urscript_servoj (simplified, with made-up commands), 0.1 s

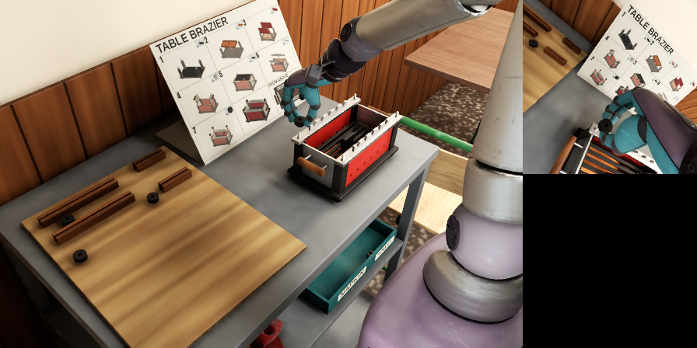R joints 50 18 30 112 20 19 -43, 514 -128 167, 0 0 -100, 100 4 0, 18, tips 15 29 124, 24 63 125, 6 62 125, -10 43 56, -22 42 51. Torso joints 680. Base. Camera -28 526 738, 54 -53 -65, -71 -71 0
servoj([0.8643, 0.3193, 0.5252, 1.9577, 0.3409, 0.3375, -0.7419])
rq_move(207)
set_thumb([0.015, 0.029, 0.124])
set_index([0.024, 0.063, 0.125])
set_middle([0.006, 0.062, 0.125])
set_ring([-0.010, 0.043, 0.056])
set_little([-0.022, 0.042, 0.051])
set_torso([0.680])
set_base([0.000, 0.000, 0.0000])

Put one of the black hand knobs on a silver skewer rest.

servoj([0.8741, 0.3525, 0.5321, 1.9664, 0.3417, 0.2951, -0.7667])
rq_move(246)
set_thumb([0.016, 0.042, 0.121])
set_index([0.023, 0.056, 0.123])
set_middle([0.006, 0.055, 0.122])
set_ring([-0.011, 0.044, 0.055])
set_little([-0.021, 0.041, 0.051])
